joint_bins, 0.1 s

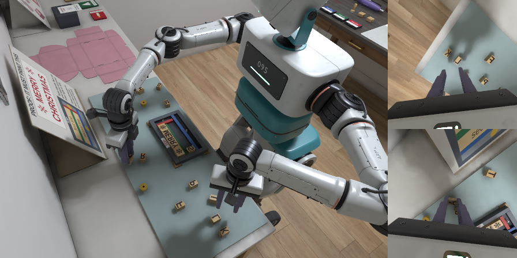R joints 93 4 -97 47 -83 86 -94, 595 -53 848, 0 0 -100, -68 -73 0, 27. L joints 106 60 -105 119 -83 85 -73, 393 257 874, 0 0 -100, 76 -65 0, 40. Torso joints 287. Base. Camera 692 503 1626, -35 -56 -75, -88 47 7

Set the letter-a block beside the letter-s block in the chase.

132 131 129 136 129 130 136 46 128 128 128 128 128 128 128 81 128 128 128 128
